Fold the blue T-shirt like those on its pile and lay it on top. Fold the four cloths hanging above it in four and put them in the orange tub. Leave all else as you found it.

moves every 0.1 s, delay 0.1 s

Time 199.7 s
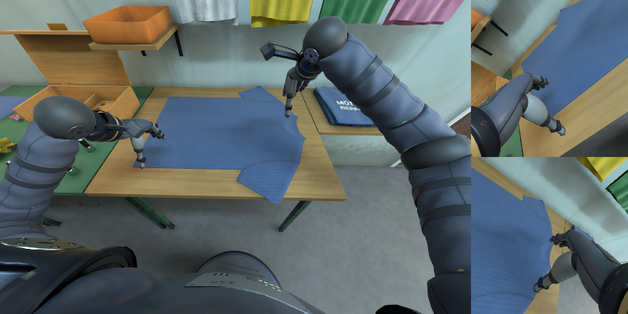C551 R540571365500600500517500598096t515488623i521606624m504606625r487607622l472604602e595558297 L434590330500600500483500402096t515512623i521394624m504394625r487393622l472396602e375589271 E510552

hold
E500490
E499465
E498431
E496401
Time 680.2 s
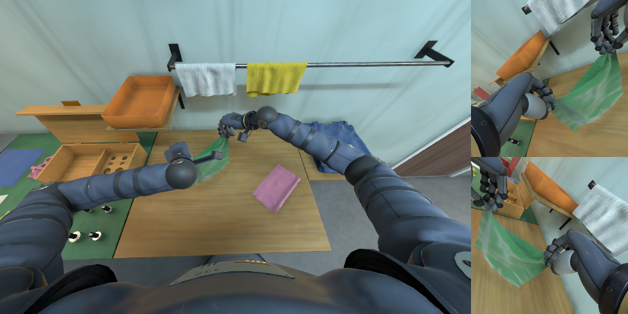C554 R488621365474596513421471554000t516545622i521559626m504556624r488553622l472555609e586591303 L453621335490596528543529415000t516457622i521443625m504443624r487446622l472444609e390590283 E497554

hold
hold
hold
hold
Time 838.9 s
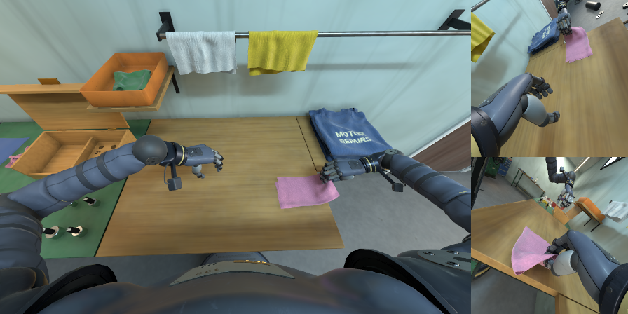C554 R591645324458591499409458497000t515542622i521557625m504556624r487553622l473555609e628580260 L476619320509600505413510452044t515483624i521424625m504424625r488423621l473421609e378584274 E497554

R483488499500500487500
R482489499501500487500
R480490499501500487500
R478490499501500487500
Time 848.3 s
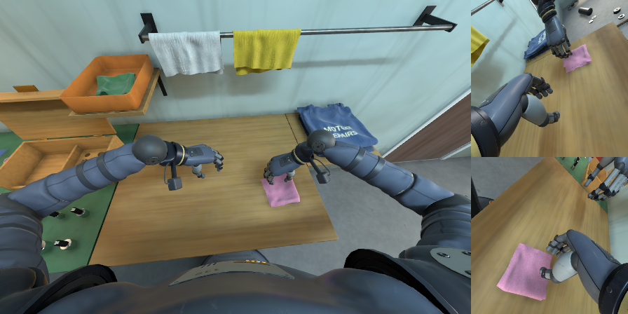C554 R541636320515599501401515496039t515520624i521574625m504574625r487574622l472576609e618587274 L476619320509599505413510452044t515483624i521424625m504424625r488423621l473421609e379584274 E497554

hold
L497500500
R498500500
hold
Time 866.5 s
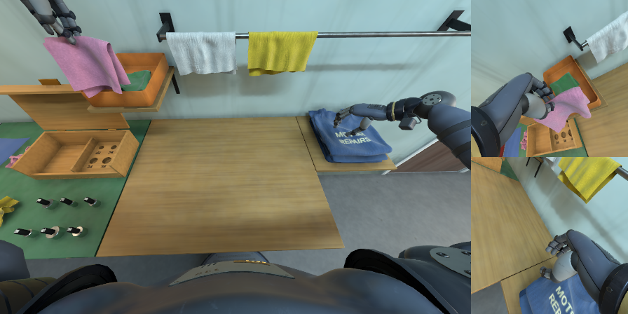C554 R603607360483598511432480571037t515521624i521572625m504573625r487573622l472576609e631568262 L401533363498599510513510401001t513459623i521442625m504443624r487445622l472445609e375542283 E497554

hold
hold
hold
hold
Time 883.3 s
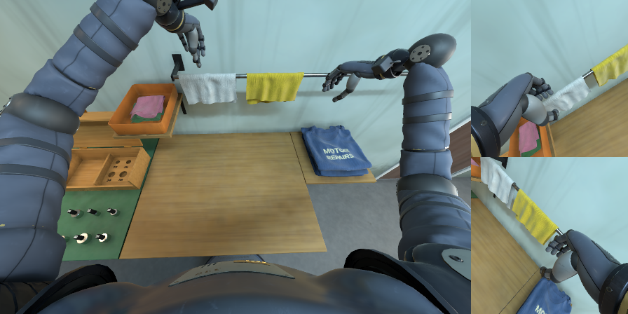C554 R581576376484597516462479590037t515521624i521572625m504573625r487573622l472576609e605588291 L474554386509598520494521402035t515478624i521428625m504428625r487427622l472426609e410549310 E497554

R483484514500508500500e454506533 L540508506
R482485516501508499500e457501528 L538508507
R482487517501507499500e461498524 L538509508501500499500
R482489519501507499500e465494521 L538510509
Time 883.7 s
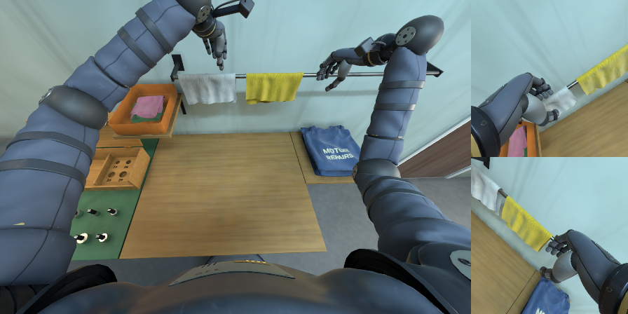C554 R574570383486597519473478594037t515521624i521572625m504573625r487573622l472576609e586590303 L492558390509597521494521402035t515478624i521428625m504428625r487427622l472426609e423548315 E497554

R483491522501507500500e468492519 L538511510501500500500
R483493527501506500500e471489517 L536510515502500500500
R484495531502505500500e474488515 L533512519502500500500
R485497531502505500500e478488512 L527511520502500500500
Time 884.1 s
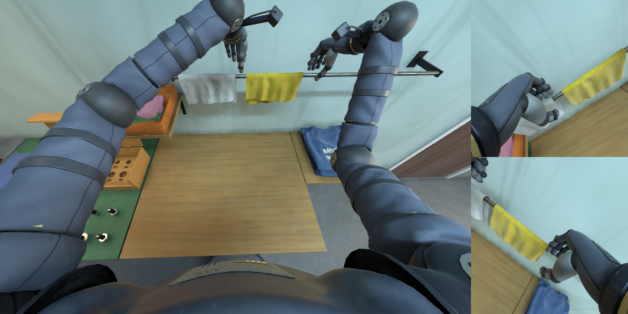C554 R567567393488597520481478596037t515521624i521572625m504573625r487573622l472576609e576587309 L505562395509597522494523403035t515478624i521428625m504428625r487427622l472426609e434548317 E497554

R487498528502504500500e482488510 L521510518502500500500e526494500
R490498521502503500500e486491507 L515507514e519492499
R494498513 L510504509e512494498
R497499505501501500500 L505502504
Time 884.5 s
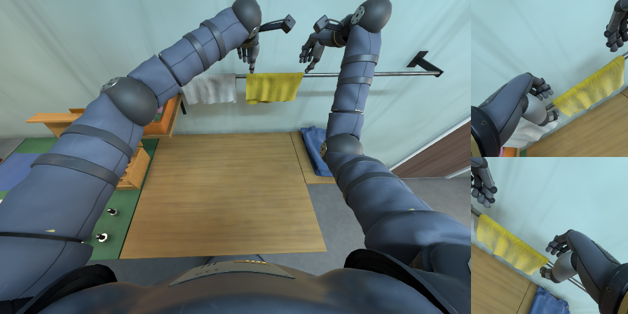C554 R563567404489597523486476596037t515521624i521572625m504573625r487573622l472576609e568581314 L514566402509597524494524403035t515478624i521428625m504428625r487427622l472426609e446546317 E497554

R499499501 L501500501501500500500
hold
hold
R500502502 L500501503
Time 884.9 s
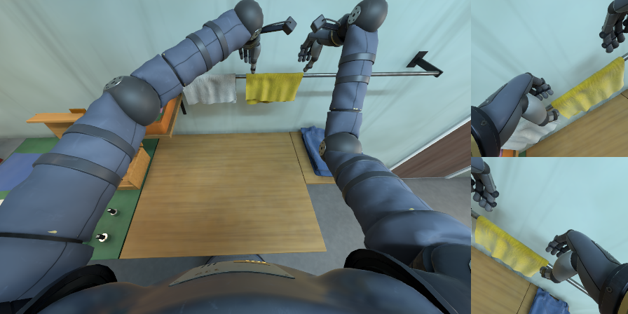C554 R562566405489597523487475596037t515521624i521572625m504573625r487573622l472576609e567581314 L515567403509597525494525403035t515478624i521428625m504428625r487427622l472426609e448546317 E497554

R500504505 L500503507e504496499
R500507509 L501506511e506492498
R500508511 L501508513e509492498
R500508510e504498501 L501510513e510495498
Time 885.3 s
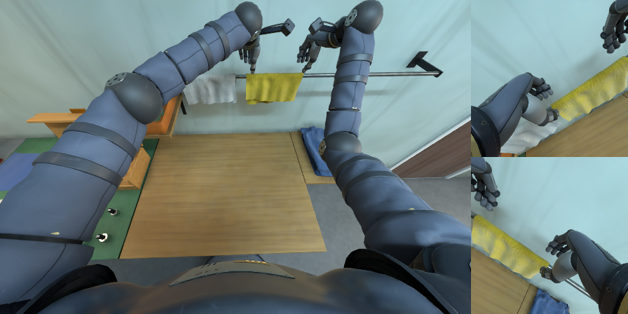C554 R562569408489597523487475596037t515521624i521572625m504573625r487573622l472576609e567581315 L515569406509597525494525403035t515478624i521428625m504428625r487427622l472426609e450544316 E497554

R499508509e506498500 L500512511e510498498
R500506507 L500513508e506499498
R499505504 L500515506
R499503502 L499515504
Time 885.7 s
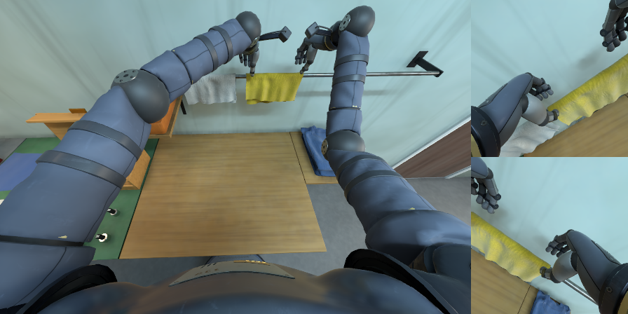C554 R562572411489597523487475596037t515521624i521572625m504573625r487573622l472576609e568579315 L515574411509597524494525403035t515478624i521428625m504428625r487427622l472426609e454542316 E497554

R499503502 L499517502
L500515501
R500501500 L500513499
R500501500 L500509498
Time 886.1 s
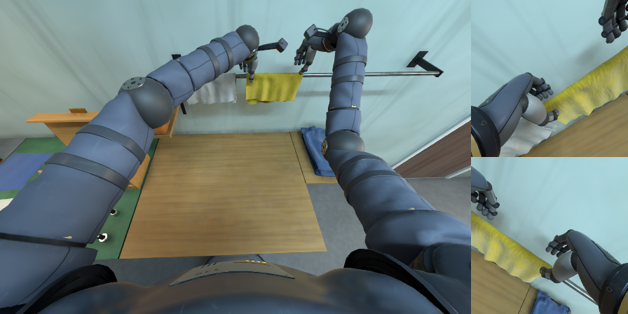C554 R562573412489597523487475596037t515521624i521572625m504573625r487573622l472576609e568579315 L515581412509597524494525403035t515478624i521428625m504428625r487427622l472426609e455546316 E497554

L500506497
hold
hold
hold
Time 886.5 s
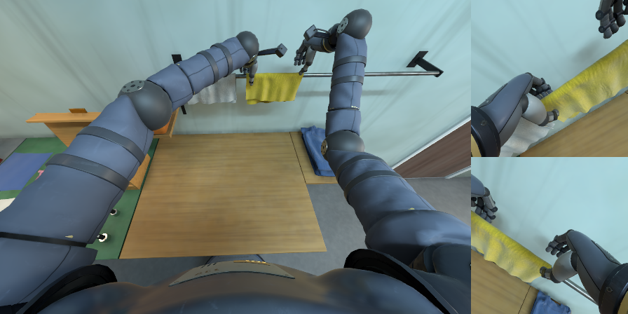C554 R562573412489597524487475596037t515521624i521572625m504573625r487573622l472576609e568580315 L515583411509596525494525403035t515478624i521428625m504428625r487427622l472426609e454547316 E497554

L500500497
L500499495
L499499496
hold
L500497499
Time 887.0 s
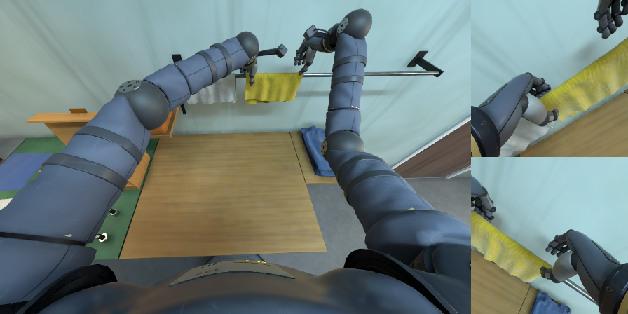C554 R562573412489597524487475596037t515521624i521572625m504573625r487573622l472576609e568580315 L515583410509596525494525403035t515478624i521428625m504428625r487427622l472426609e452547316 E497554

L501495500
L501494499
L500494498
L499494497
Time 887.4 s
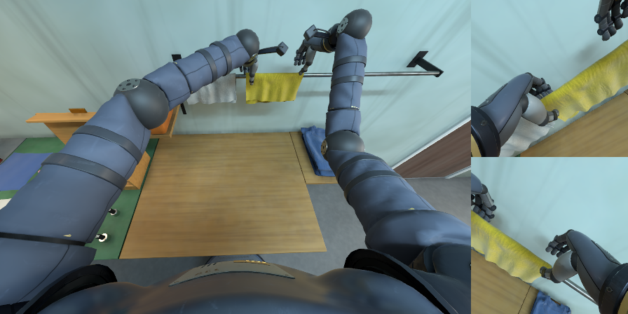C554 R562573412489597524487475596037t515521624i521572625m504573625r487573622l472576609e568580315 L515581409509597524494525403035t515478624i521428625m504428625r487427622l472426609e452547316 E497554

L499495496
L500496495
L500497495
L501495497
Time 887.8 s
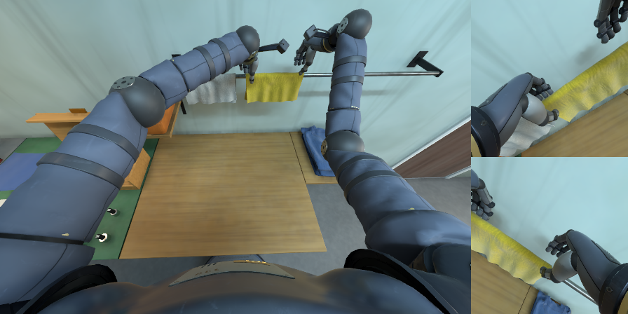C554 R562573412489597524487475596037t515521624i521572625m504573625r487573622l472576609e568580315 L515579408509596525494525403036t515478624i521427625m504427625r487427622l472426609e451546316 E497554

L501494500
L500495501
hold
hold
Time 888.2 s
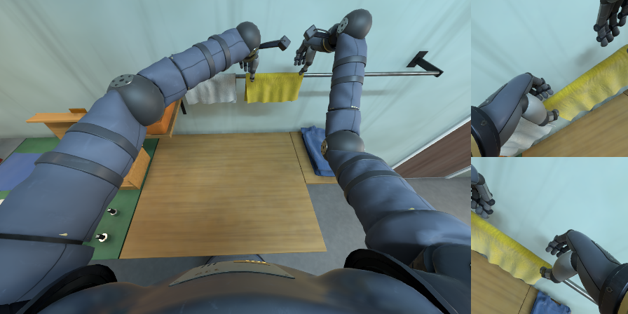C554 R562573412489597524487475596037t515521624i521572625m504573625r487573622l472576609e568580315 L515577408509597525494525403035t515478624i521428625m504428625r487427622l472426609e451545316 E497554

hold
hold
hold
hold
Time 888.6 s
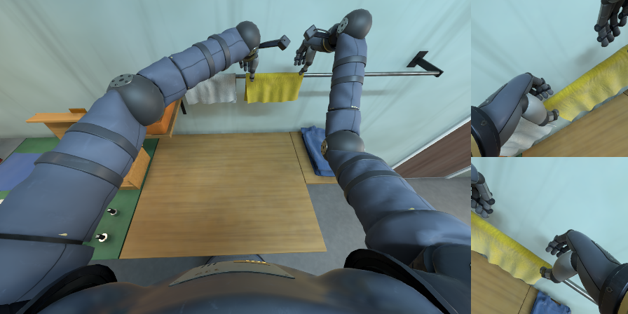C554 R562573412489597524487475596037t515521624i521572625m504573625r487573622l472576609e568580315 L515577408509597525494525403035t515478624i521428625m504428625r487427622l472426609e451545316 E497554

hold
hold
hold
hold
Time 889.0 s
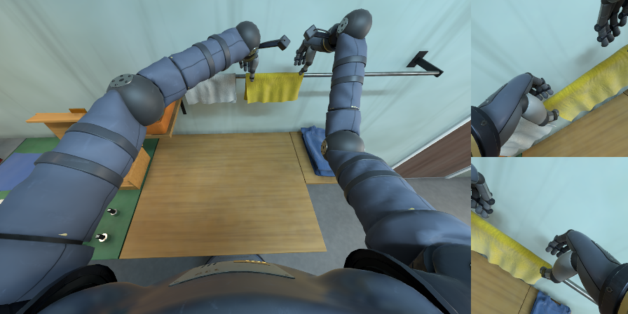C554 R562573412489597524487475596037t515521624i521572625m504573625r487573622l472576609e568580315 L515577408509597525494525403035t515478624i521428625m504428625r487427622l472426609e451545316 E497554

hold
hold
hold
R501502500 L500499502
R502504500 L500499504
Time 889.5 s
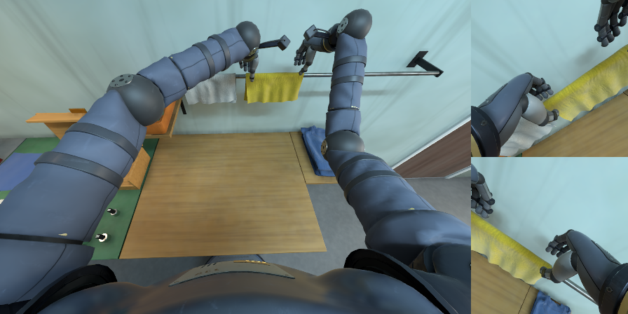C554 R562573412489597524487475596037t515521624i521572625m504573625r487573622l472576609e568580315 L515577408509597524494525403035t515478624i521428625m504428625r487427622l472426609e451545316 E497554

R503508500 L500499505
R502510500 L499500506
R501511501 L499502506
R500509501 L499505505
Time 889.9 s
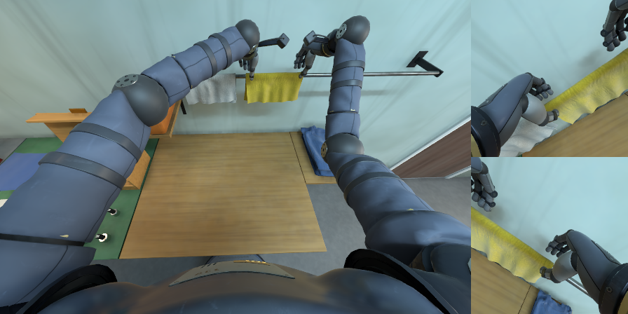C554 R563577412489597524487475596037t515521624i521572625m504573625r487573622l472576609e569582314 L515577411509597524494525403035t515478624i521428625m504428625r487427622l472426609e454545316 E497554

R500508502 L499507504
R500507502 L500507502
R499505501 L500505501
R499503501 L500504500
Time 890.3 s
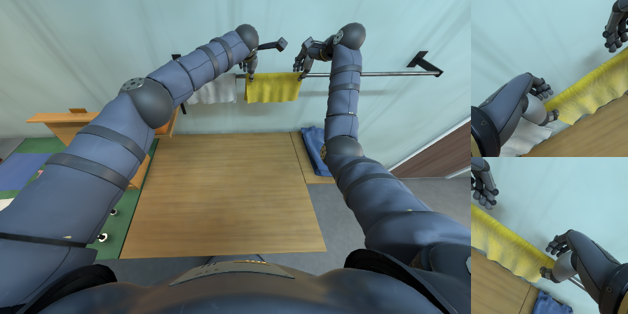C554 R563580413489597523487475596037t515521624i521572625m504573625r487573622l472576609e569583313 L515580412509597524494525403035t515478624i521428625m504428625r487427622l472426609e455546316 E497554

R500501500
hold
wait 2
Rt500501500i500499500m500499500r500496500l500496500 Lt500499500r500503500l500502500
Rt500506499i500497499m500498499 Lt500495500i500502500m500502500
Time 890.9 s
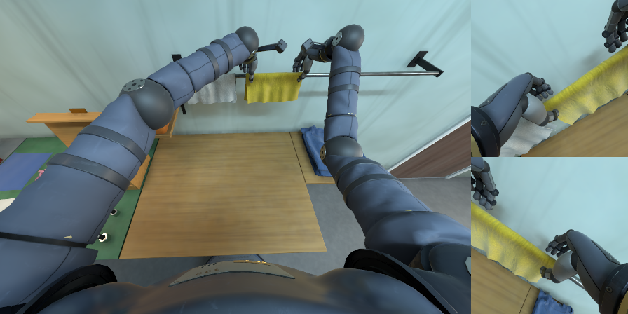C554 R563581413489597524487475596037t515521624i521572625m504573625r487573622l472575609e569583313 L515581412509597525494525403035t515478624i521428625m504428625r487427622l472426609e455547316 E497554

Rt500501500i500499500m500499500 Lt500499500i500500501m500501500
Rt500505500i500497500m500498500 Lt500495500i500502500m500502500
Rt500500501i500499501m500498501 Lt500500501i500502500m500502500
Rt500503500i500499500m500499500 Lt500497499i500503499
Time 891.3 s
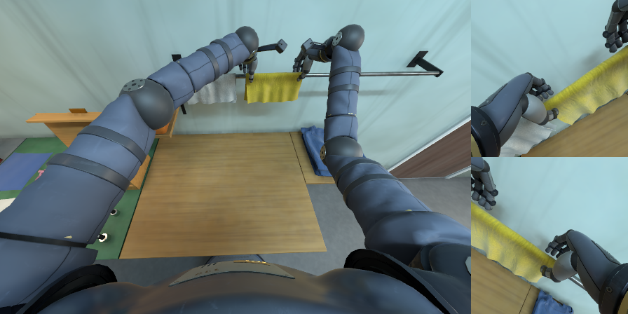C554 R563581413489597524487475596030t515525624i521569625m504571625r487570622l472572609e569583313 L515581412509597525494525403030t515475624i521429626m504429625r487430622l472428609e455547316 E497554

Ri500497500m500497500r500497500l500497500 Lt500499500i500503500m500503500r500503500l500504500
Rt500503499m500498499 Lt500497500i500501500m500501500r500505500l500506500
Rt501507498i500495499m500498499r500494500l500494500 Lt500493499i500503499m500502499r500505500
Rt500501500i500499500m500499500r500496500 Lt500501500i500501500m500501500r500504500l500504500
Rt500503500i500498499m500499500r500496500l501496500 Lt500497499i500503500m500502500r500503500l500503500
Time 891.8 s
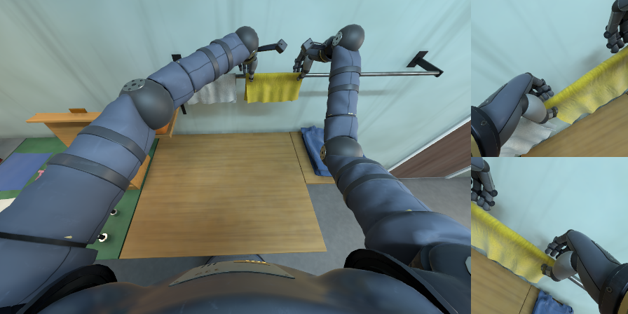C554 R563581413489597524487475596024t515528623i521566625m504568625r487566622l472568609e569583313 L515581412509597525494525403024t515471624i521432625m504432625r487435622l472433609e455547316 E497554

Rt500501501i500499500m500496500r500500499l501500500 Lt500500501m500503501r500500499l501500500
Rt500502500m500499500r500498500l500498500 Lt500499500i500499500m501500500r500501500l501501500
Rt500501501m500498501r500502500l500501500 Lt500494499i500502499m500502499r500502500l500502500
Rt500503499r500498500l500498500 Lt500498500i500501500m500501500r500503500l500503500
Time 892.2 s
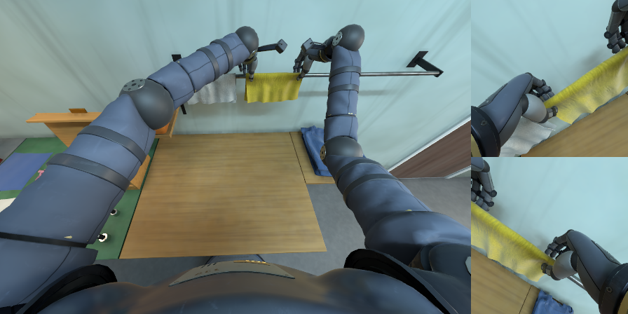C554 R563581413489597524487475596021t515529624i521564625m504565625r487563621l473565609e569583313 L515581412509597525494525403021t515471624i521435625m504435626r487437621l473434609e455547316 E497554

Rt500508498i500497499m500498499r500498500l500498500 Lt500494499i500503500m500503500
Rt501513497i500494499m500497499r500496500l500497500 Lt501490497i500505499m500503499
Rt501511497i500495499 Lt501488497i500506499m500504499r500502500l500502500
Rt501512497i500495499
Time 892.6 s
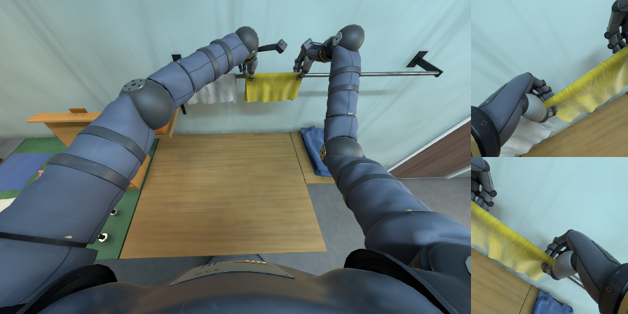C554 R563581413489597523487475596017t515531624i521563625m504564625r487561622l472563609e569583313 L515581412509597525494525403017t515469624i521436625m504437625r487439621l473437609e455547316 E497554

Rt501512496i500494498m500498499l500499500 Lt501489497
Rr500498500 Lt501488496i500506498m500503499r500502500l500501500
Rl500499500
L500500501
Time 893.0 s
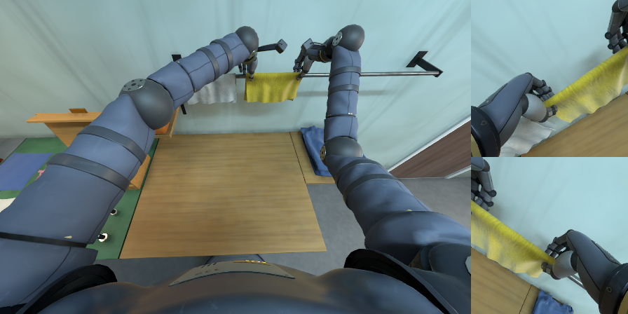C554 R563581413489597523487475596016t516531624i521563625m504562624r487560622l472561609e569583313 L515580412509596525494525403016t515468624i521436625m504438625r487440622l472439609e455547316 E497554

R500498501 L500498501t501488497i499506499
R500496500 L500497500
R499496500t500513497 L500496500
R499497500 L499496500i500506498m500503499l500501500
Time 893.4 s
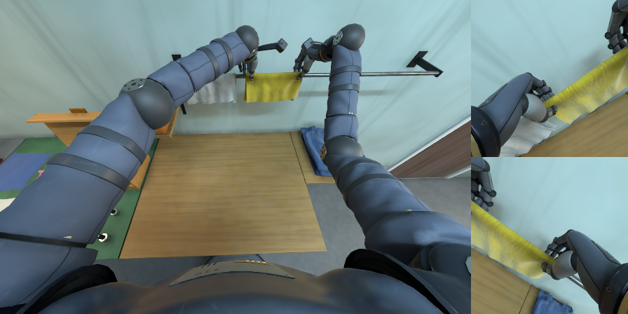C554 R563580413489597524487475596014t516533623i521562624m504562624r487559622l472561609e569583313 L515580412509597525494525403015t515468624i521437625m504438625r487441622l472440609e455546316 E497554

R500498501 L499497500t501488496r500502500
R500499502 L499499501i500505499
R500500502i500498500m500499500l500499500 L500500503t500493498
R500499502r500499500 L500500502
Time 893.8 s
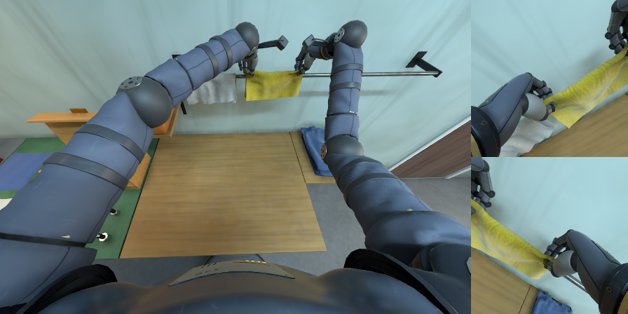C554 R563578413489596524487475596004t516541622i521558623m504561624r487558622l472561609e569582314 L515578411509596525494525403003t516460621i521442624m504440624r487443622l472441609e454546317 E497554

R500499501t500504499i500498500m500498500 L500499501m500501500l500501500
R500498501t500504499i500497500r500499500l500499500 L499499501i500502499m500502500r500501500
R500498500m500498500r500499500l500498500 L500498501t500495499l500502500
R500497499t500505498r500498500 L500498500i500503499
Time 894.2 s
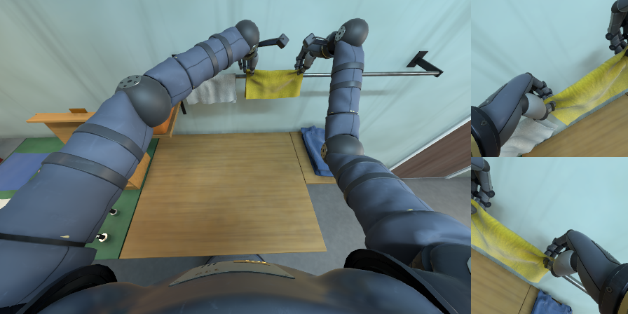C554 R563577412489597523487475596003t516541622i521558624m504561624r487557622l472560609e569582314 L515577411509597525494525403002t516459622i521442624m504441624r487443622l472441609e454545316 E497554

R500497499i500496499m500497500l500498500 L500497499r500501500
R500497499 L500497499m501502499e497494499
R500497499 L500497499t500495498i500504499r500501500l500501500e498495499
Rt500505499r500499500 Lr500501500
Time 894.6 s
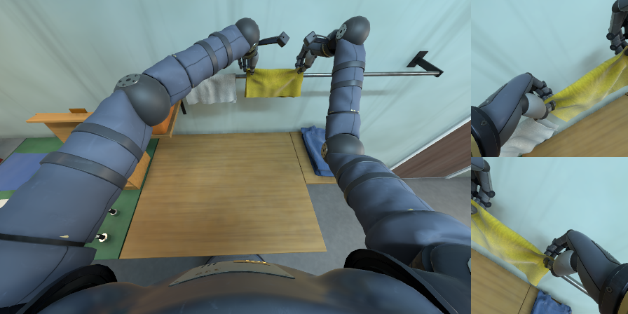C554 R563576412489597523487475596001t516542622i521557625m504559625r487556622l472557609e569582314 L515576411509597524494525403001t517458622i521442624m504442624r487444622l472443609e454544316 E497555

R500499500 Lm500503500
Rm501498499l500499500
Rt500506498i499495498r500499500
Rm500497499 Li500504499r500501500
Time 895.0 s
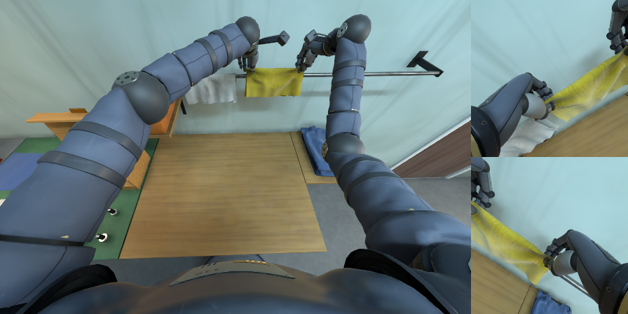C554 R563576412489597524487475596001t516543622i521558625m504559625r487555622l472557609e569581314 L515576411509597524494525403001t517458622i521442624m504443625r487445622l472444609e454543316 E497554

hold
Ll500501500
Lt499494498i500505499m500502499
hold
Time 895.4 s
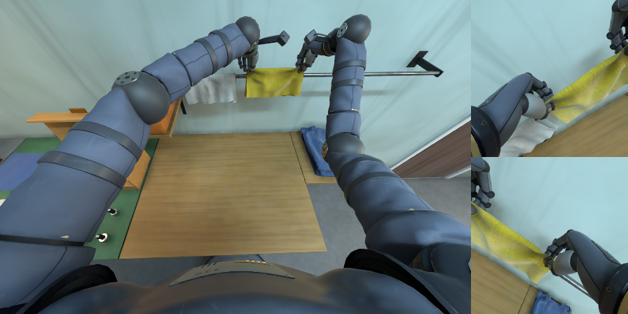C554 R563576412489597524487475596000t516543622i520558625m504558625r487554622l472556609e569581314 L515576411509597525494525403000t517458622i521443625m504443625r487446622l472444609e454543316 E497554

hold
Lr500501500
Lm500503499
hold
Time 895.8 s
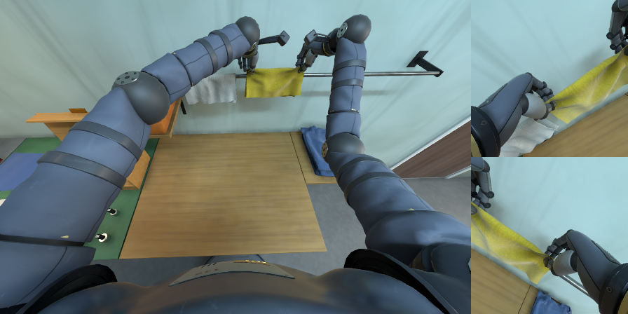C554 R563576412489597524487475596000t516543622i520558625m504558625r487554622l472556609e569581314 L515576411509597525494525403000t517458622i521443625m504443624r487446622l472445609e454543316 E497554

Li499505498
Lt500493498
hold
hold
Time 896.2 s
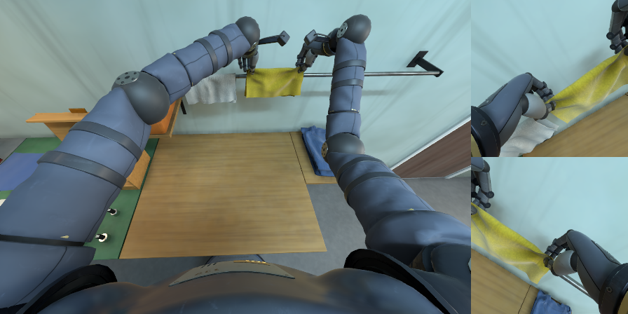C554 R563576412489597524487475596000t516543622i520558625m504558625r487554622l472556609e569581314 L515576411509597525494525403000t517459622i521443625m504444625r487447622l472445609e454543316 E497554

Ll500501500
hold
R500494500 L499494499
R500486500 L499486499
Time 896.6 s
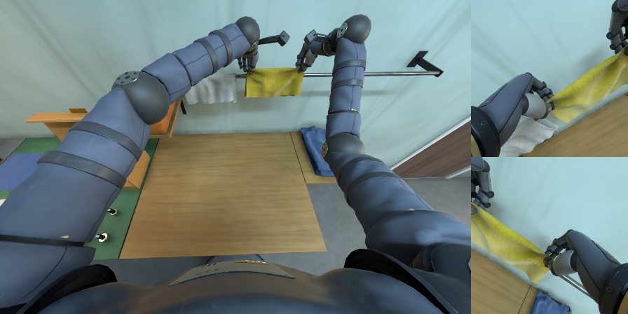C554 R563575412489597523487475596000t516543622i520558625m504558625r487554622l472556609e569581314 L515576411509597524494525403000t517458623i521442625m504444625r487447622l472445609e454543316 E497554

R501476500501499500500 L499476499501499499500
R501468500 L499468497
R501462499502499500500 L499462496502499500500
R501460498 L499461495
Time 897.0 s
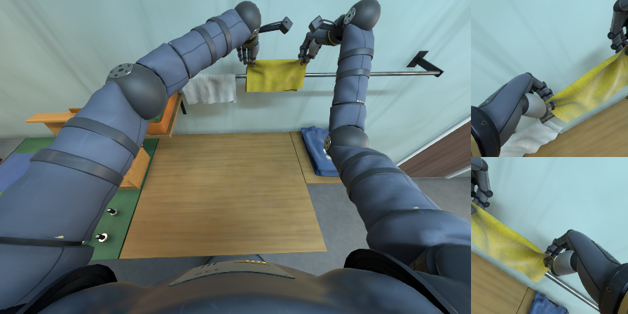C554 R563564412489596524486474595000t516543622i520558625m504558625r487554622l472556609e569572317 L514564410510596526495526404000t517458623i521442625m504444625r487447622l472446609e454537315 E497554

R501461496503500501500 L500461494503500500500e498476496
R501462493504500501500 L500461493504500500500e495473495
R500468485504501501500e498493502 L499468487504500500500e487480497
R500477476504501501500e494506500 L499478477503501500500e474487498
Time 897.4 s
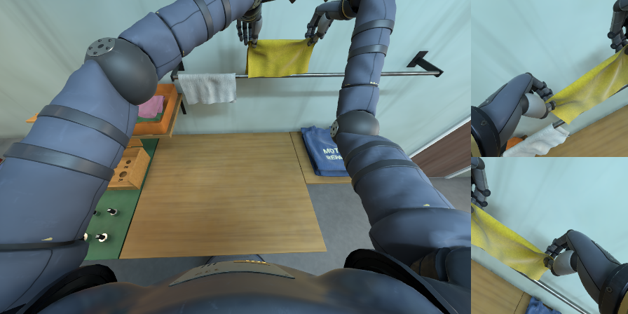C554 R564548410488595529486469594000t516543622i520558625m504558625r487554622l472556609e569566319 L514548408509595530496531405000t517458623i521442625m504444625r487447622l472446609e451527313 E497554

R498489468e491517497 L497489469503501500500e467494501
R497496463501500500500e490521496 L496496465502501500500
R497504463e491524494 L497503464
R498512465e492525493 L498511466
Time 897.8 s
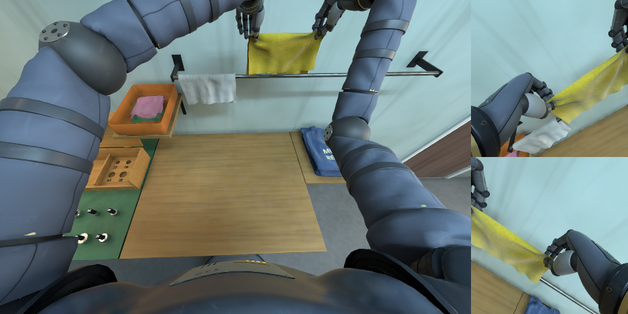C554 R563543398487594533487466593000t516543622i520558625m504558625r487554622l472556609e567572318 L514544396510594534495535406000t517458623i521442625m504444625r487447622l472446609e441526314 E497554

R499521471498500500500e494527491 L500520471498500500500
R500530477497500499500e497529488 L500529477497500500500
R500535483497500499500 L500534483497500500500
R499536486497500500500 L499537486497500500500
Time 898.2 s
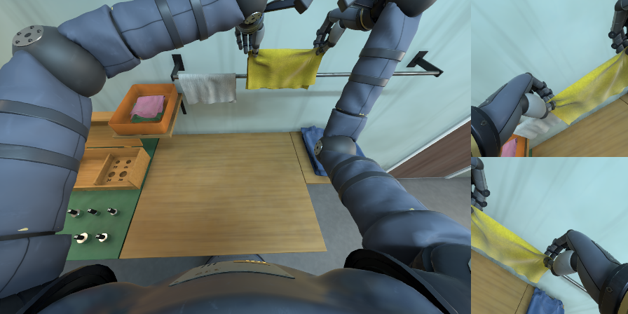C554 R563551386488594532487467594000t516543622i520558625m504558625r487554622l472556609e564583314 L513551384510594533495533406000t517458623i521442625m504444625r487447622l472446609e432528314 E497555

R498537487 L499537487
R499537488498500500500 L500536488498500500500
R501537489 L501537488e496517502
R501537489e505529476 L501537489e496515501
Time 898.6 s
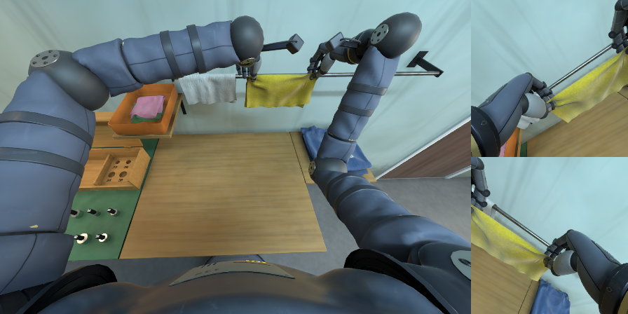C554 R562567379488595529487470594000t516543622i520558625m504558625r487554622l472556609e563597306 L513567378510595530495530405000t517458623i521442625m504444625r487447622l472446609e429536315 E497554

R501538490e505528474 L500537490e497517501
R501538491e506526472 L500537491e498519501
R500535493e504523474 L500536493e499518501
R499532495 L500532495
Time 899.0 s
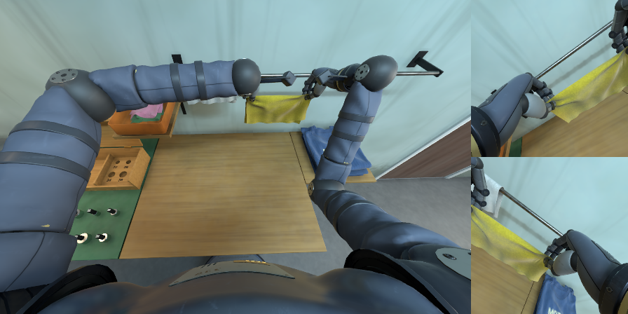C554 R563584375488595528487470595000t516543622i520558625m504558625r487554622l472556609e565609295 L513583373510595529495530405000t517458623i521442625m504444625r487447622l472446609e427543316 E497554

R499525496 L500525496
R500518498 L500518497
R500510499 L500510498
R500504499 L500504499
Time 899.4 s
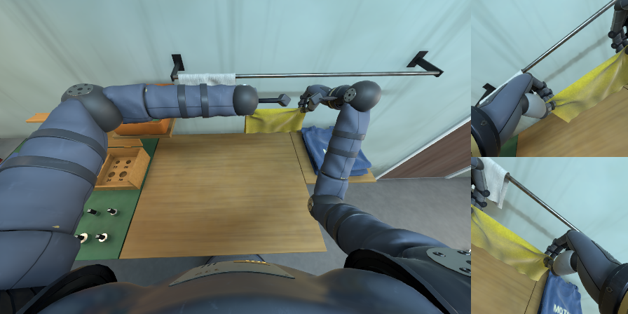C554 R563595373488595528487470595000t516543622i520558625m504558625r487554622l472556609e565615287 L513595371510595529495530405000t517458623i521442625m504444625r487447622l472446609e427549316 E497554

hold
hold
R500500500
R500501500 L500501500
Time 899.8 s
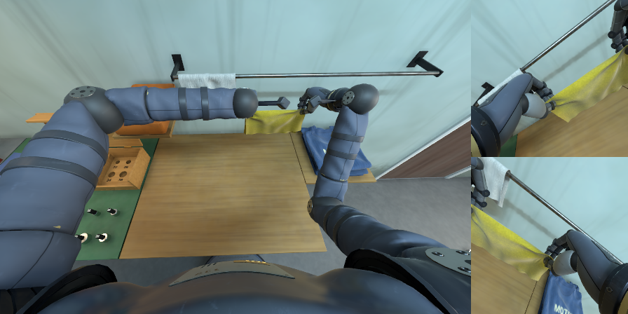C554 R563596373488595528487470595000t516543622i520558625m504558625r487554622l472556609e565616286 L513596371510595529495530405000t517458623i521442625m504444625r487447622l472446609e427550316 E497554

R500506500e501505500 L500505500e500504500
R500512500e501512500 L500512500e500511500
R500519500e500518500 L500519500e500517500
R500523500e499522498 L500524500e500522500
